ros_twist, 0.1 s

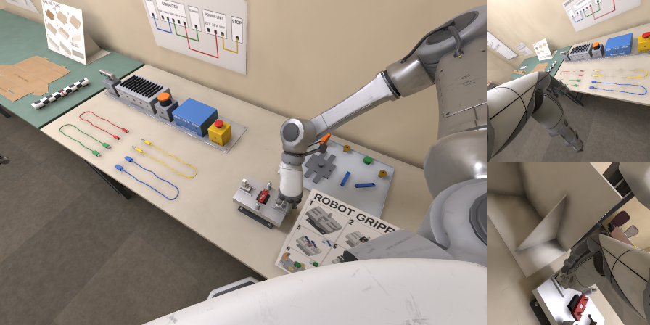R 354 -238 116, -1 8 -100, -92 40 4, 4, tips 17 39 133, 24 53 132, 9 64 135, -11 47 60. L 473 399 372, 0 0 -100, -100 0 0, 104, tips 9 10 133, 25 -112 135, 6 -113 135, -11 -113 131. Base. Camera 124 -21 729, 56 -18 -81, -30 -95 0

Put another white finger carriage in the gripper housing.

right_twist: {linear: {x: -0.006, y: -0.009, z: -0.009}, angular: {x: 0.02, y: 0.06, z: 0.00}}
right_gripper: {position: 0.000}
right_thumb: {thumb_x: 0.008, thumb_y: 0.032, thumb_z: -0.017}
right_index: {index_x: 0.000, index_y: 0.000, index_z: 0.000}
right_middle: {middle_x: 0.000, middle_y: 0.000, middle_z: 0.000}
right_ring: {ring_x: 0.000, ring_y: 0.000, ring_z: 0.000}
left_twist: {linear: {x: 0.000, y: 0.000, z: 0.000}, angular: {x: 0.00, y: 0.00, z: 0.00}}
left_gripper: {position: 0.104}
left_thumb: {thumb_x: 0.000, thumb_y: 0.000, thumb_z: 0.000}
left_index: {index_x: 0.000, index_y: 0.000, index_z: 0.000}
left_middle: {middle_x: 0.000, middle_y: 0.000, middle_z: 0.000}
left_ring: {ring_x: 0.000, ring_y: 0.000, ring_z: 0.000}
cmd_vel: {linear: {x: 0.000, y: 0.000}, angular: {z: 0.00}}
